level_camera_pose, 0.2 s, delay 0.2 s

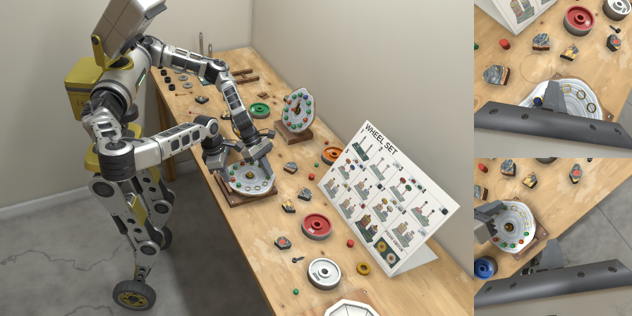R -13 915 932, 30 95 -3, -9 0 -100, 0. L 136 1016 1067, 47 79 -39, -65 1 -76, 0. Base. Camera 1088, 1 66 75, 100 -2 0
R497729483530595497491500400000 L534754517547579461435501424000 B500500500

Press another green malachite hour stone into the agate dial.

R497729483529596497491500400000 L533750519546581463437500422000
